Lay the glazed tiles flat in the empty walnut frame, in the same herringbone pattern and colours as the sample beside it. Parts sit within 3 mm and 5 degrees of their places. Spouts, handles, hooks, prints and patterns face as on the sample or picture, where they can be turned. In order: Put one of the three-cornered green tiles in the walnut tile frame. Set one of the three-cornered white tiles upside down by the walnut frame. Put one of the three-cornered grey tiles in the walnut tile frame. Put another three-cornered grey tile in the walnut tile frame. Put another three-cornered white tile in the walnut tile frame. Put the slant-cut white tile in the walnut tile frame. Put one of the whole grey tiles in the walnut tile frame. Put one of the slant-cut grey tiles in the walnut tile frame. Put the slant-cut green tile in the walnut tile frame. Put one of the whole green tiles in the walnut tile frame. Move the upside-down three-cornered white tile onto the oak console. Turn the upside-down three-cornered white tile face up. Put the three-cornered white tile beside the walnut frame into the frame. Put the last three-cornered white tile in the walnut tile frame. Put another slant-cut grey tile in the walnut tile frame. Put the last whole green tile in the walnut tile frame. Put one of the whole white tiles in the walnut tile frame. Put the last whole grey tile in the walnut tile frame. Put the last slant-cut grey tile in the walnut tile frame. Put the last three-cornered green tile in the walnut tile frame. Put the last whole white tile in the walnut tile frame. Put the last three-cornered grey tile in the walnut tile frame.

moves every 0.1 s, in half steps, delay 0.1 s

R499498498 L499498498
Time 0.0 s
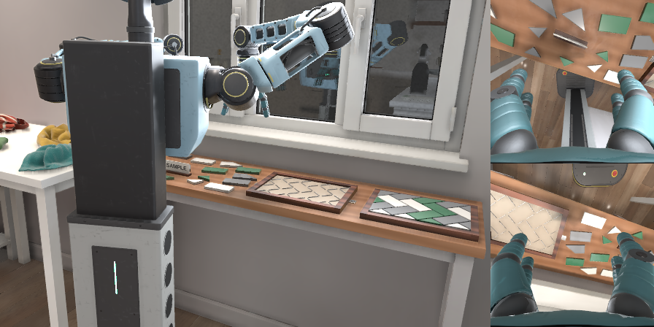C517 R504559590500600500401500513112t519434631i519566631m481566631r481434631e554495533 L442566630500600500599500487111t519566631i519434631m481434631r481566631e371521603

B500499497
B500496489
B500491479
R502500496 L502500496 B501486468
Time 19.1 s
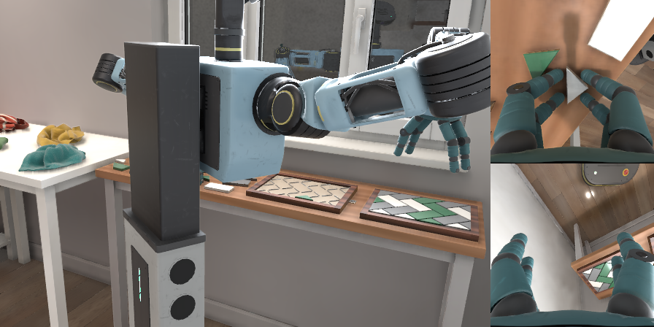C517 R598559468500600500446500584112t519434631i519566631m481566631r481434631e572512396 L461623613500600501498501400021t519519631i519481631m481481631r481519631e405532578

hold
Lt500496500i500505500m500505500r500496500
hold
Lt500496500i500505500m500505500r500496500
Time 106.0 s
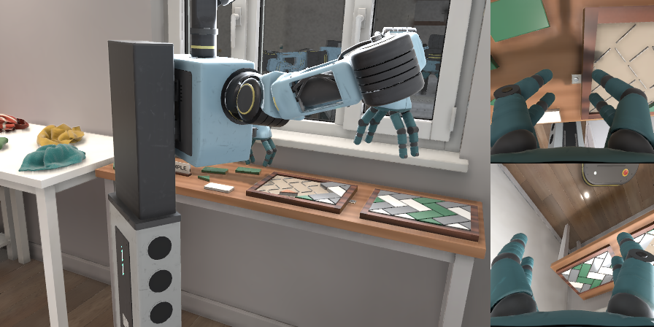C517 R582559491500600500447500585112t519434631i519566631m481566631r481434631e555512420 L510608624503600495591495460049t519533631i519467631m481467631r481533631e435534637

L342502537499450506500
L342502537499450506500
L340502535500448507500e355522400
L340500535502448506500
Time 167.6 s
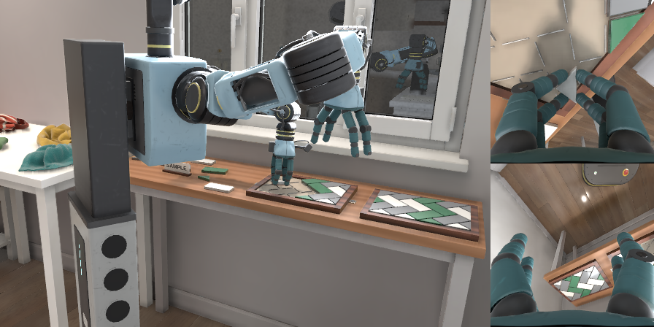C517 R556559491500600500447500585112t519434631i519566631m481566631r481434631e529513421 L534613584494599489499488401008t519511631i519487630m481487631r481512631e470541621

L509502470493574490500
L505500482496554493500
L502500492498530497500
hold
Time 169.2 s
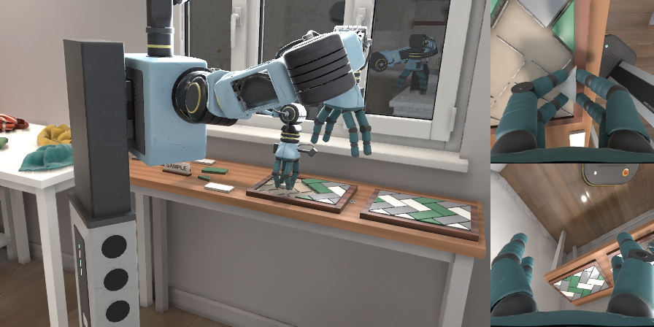C517 R556559491500600500447500585112t519434631i519566631m481566631r481434631e529513421 L536614579493599487455486412008t519511631i519487630m481487631r481512631e472542619

L497524502
L498524501501500497500
L497520499
L497514499
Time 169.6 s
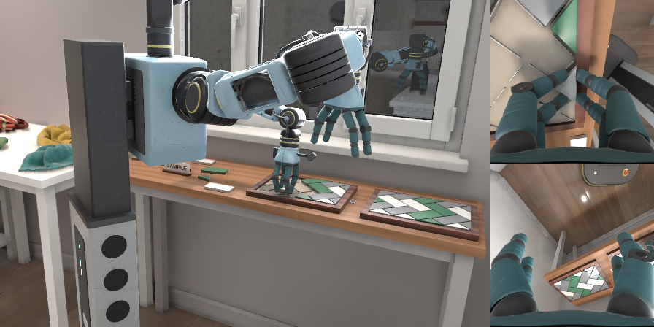C517 R556559491500600500447500585112t519434631i519566631m481566631r481434631e529513421 L536618579494599488455486412008t519511631i519487630m481487631r481512631e472544618

hold
hold
L498500501
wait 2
Lt500495499i500509497m500510496r500490496
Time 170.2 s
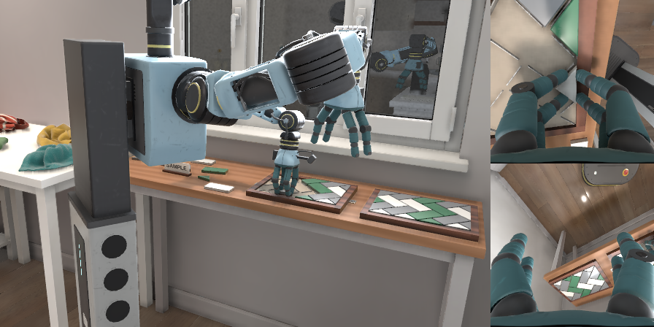C517 R556559491500600500447500585112t519434631i519566631m481566631r481434631e529513421 L536619579494599488455486412008t519511631i519487630m481487631r481512631e472545618

Lt500498500i500503499m500504499r500497499
Lt500501500i500499500m500499500r500501500
Lt500503499i500497500m500497500r500503500
Lt500504500i500496500m500496500r500503500
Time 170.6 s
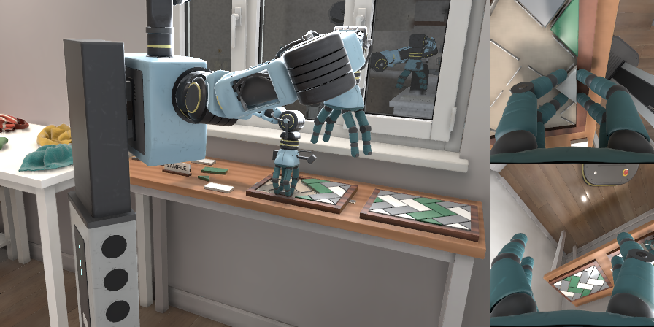C517 R556559491500600500447500585112t519434631i519566631m481566631r481434631e529513421 L536619579494599488455486412012t519513631i519485631m481486631r481514631e472545618

Lt500503500r500503500
Lt500502500i500499500
Lt500502500
hold
hold
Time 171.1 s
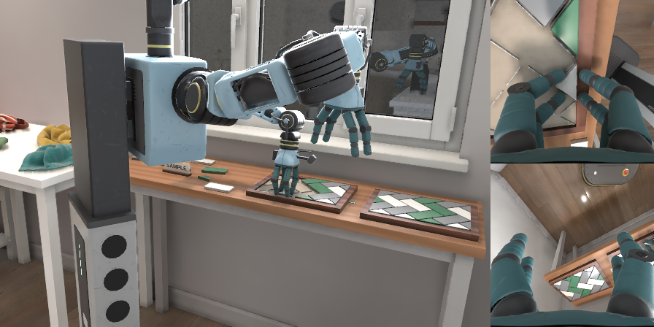C517 R556559491500600500447500585112t519434631i519566631m481566631r481434631e529513421 L536619579494599488455486412018t519517631i519483631m481483631r481517631e472544618

L497492499
L496484501
L486470507501492502500
L471460517501480502500
L446454534503460505500
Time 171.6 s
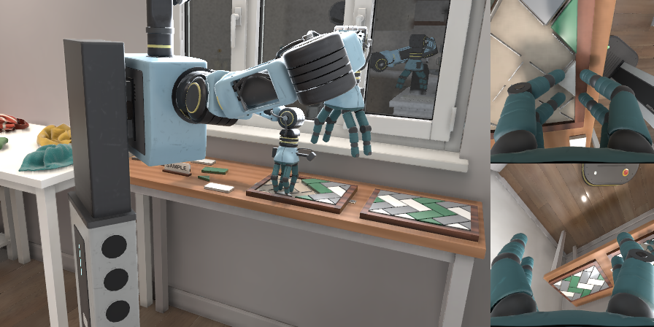C517 R557559491500600500447500585112t519434631i519566631m481566631r481434631e529513421 L533614581494599488461487409018t519517631i519483631m481483631r481517631e471542620

L419456552504446507500
L394464569506436506500
L376474577506432506500
L364484582507430507500e364474563
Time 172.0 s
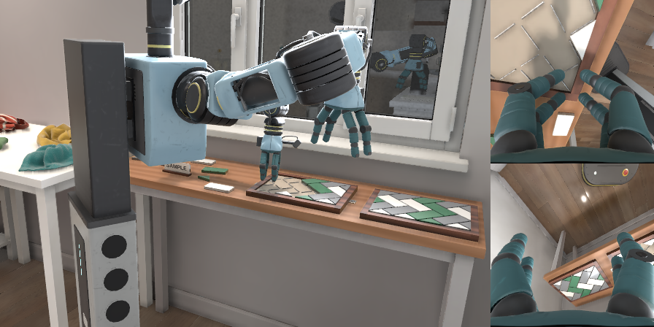C517 R556559491500600500447500585112t519434631i519566631m481566631r481434631e529513421 L519609590496599489492489401018t519517631i519483631m481483631r481517631e455538632

L363492583506430508500
L363498583506430508500
L362500581506430508500
L362500581506430508500
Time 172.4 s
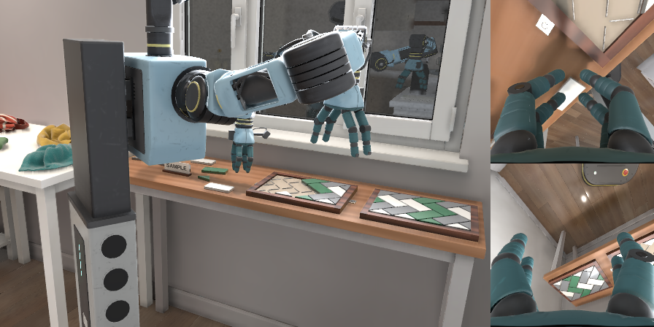C517 R556559492500600500447500585112t519434631i519566631m481566631r481434631e529513420 L496608605497600491533493406018t519517631i519483631m481483631r481517631e429535639

L361500579504430507500
L359500581504430507500
L359500581506430506500
L361500579506430506500
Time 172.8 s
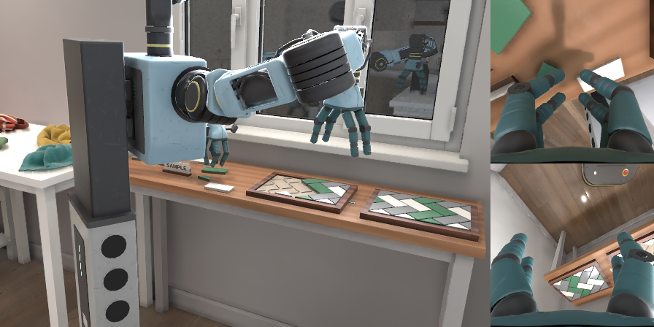C517 R556559492500600500447500585112t519434631i519566631m481566631r481434631e529512421 L472608619498600492569496427018t519517631i519483631m481483631r481517631e400535635

L359500578506430506500
L359500578504430507500e375502411
L358500576504430507500e391506407
L360502575505430504500
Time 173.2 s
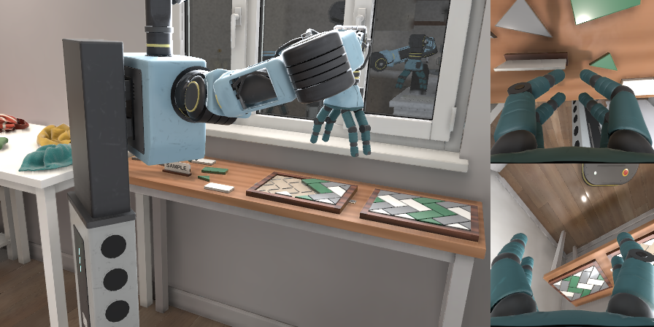C517 R556559492500600500447500585112t519434631i519566631m481566631r481434631e529512421 L449608633498600494592499461018t519517631i519483631m481483631r481517631e377535620

L357502574505430504500
L356500576505430504500
L356500576505430504500e454498425
L357498574505430504500e463502434
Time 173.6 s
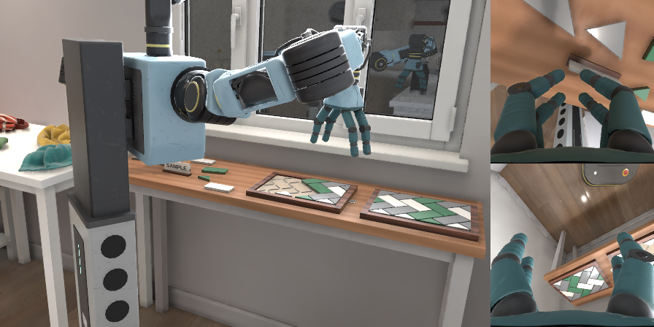C517 R556559492500600500447500585112t519434631i519566631m481566631r481434631e529512421 L425608646499600496600501502018t519517631i519483631m481483631r481517631e365534605

L356502573505430504500e473508446
L356508573505430504500
L358518572504430502500
L366530566506430501500e496506491
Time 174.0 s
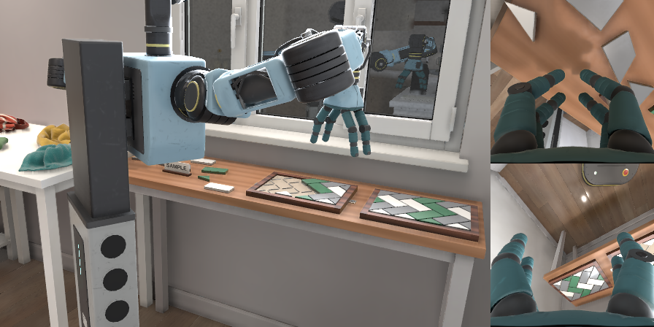C517 R556559492500600500447500585112t519434631i519566631m481566631r481434631e529512421 L401609658500600497591501542018t519517631i519483631m481483631r481517631e361535597

L380536559506432501500e499516496
L408536543506444501500
L439530527504458502500
L466520513502476503500
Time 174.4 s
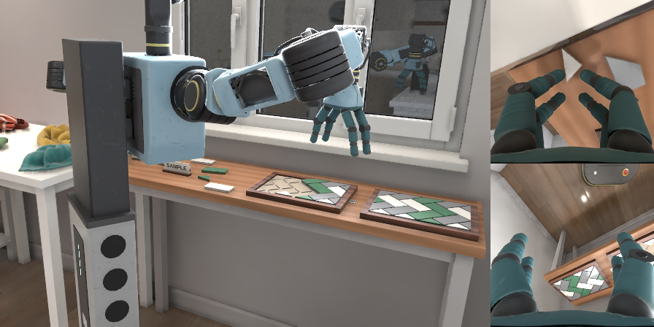C517 R556558492500600500447500585112t519434631i519566631m481566631r481434631e529512421 L384615667501600499571500571018t519517631i519483631m481483631r481517631e361538597

hold
hold
hold
hold
hold
